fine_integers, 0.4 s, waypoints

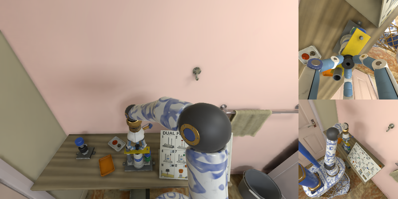R 414 212 199, 1 -1 -100, -100 -2 -1, 22, tips 0 -19 145, 16 10 145, -17 9 146. Base. Camera 29 150 775, 83 -1 -55, -2 -100 0
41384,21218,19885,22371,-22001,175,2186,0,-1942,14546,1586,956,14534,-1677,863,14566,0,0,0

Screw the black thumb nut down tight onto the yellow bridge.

41337,21115,19358,22372,-22003,177,685,0,-844,14034,185,157,13833,-179,62,13766,2,-1,0
